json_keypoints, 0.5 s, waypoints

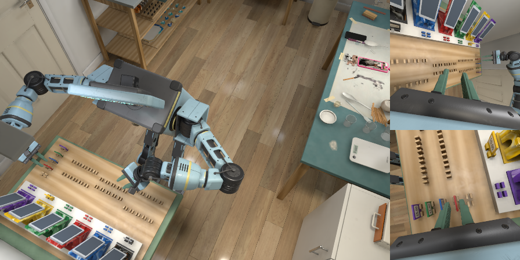R 495 -391 81, 0 42 -91, 100 0 0, 22. L 442 110 247, 33 -64 -69, -29 -77 57, 30. Base. Camera 689 594 1417, -46 -24 -86, -44 90 -1
{"right": {"points": [495.1, -441.2, 189.6, 474.0, -391.1, 80.6, 515.9, -391.0, 80.6]}, "left": {"points": [401.6, 186.6, 330.5, 434.3, 90.5, 261.8, 448.9, 129.3, 233.0]}, "base": [0.0, 0.0, 0.000]}

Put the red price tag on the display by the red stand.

{"right": {"points": [493.8, -440.3, 146.3, 474.3, -389.3, 37.5, 516.1, -389.2, 38.0]}, "left": {"points": [401.5, 186.7, 330.2, 434.3, 90.5, 261.6, 448.9, 129.3, 232.8]}}
